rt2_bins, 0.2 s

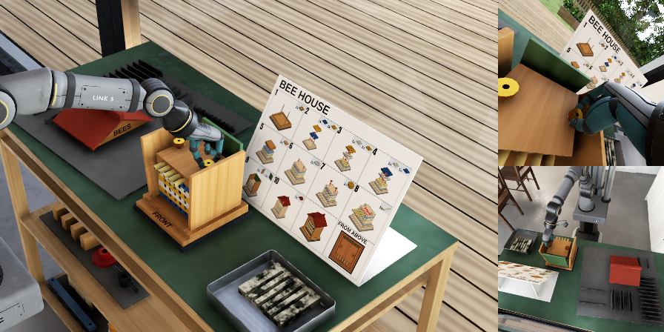R 581 -124 173, 0 0 -100, 93 -36 0, 8, tips 9 25 104, 14 54 105, 6 38 53. Base. Camera -164 -1167 1131, 51 61 -60, 78 -63 1

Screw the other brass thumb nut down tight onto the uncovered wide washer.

0 128 128 128 128 128 148 255 128 128 128 128 128 128 128 128 128 128 128 128
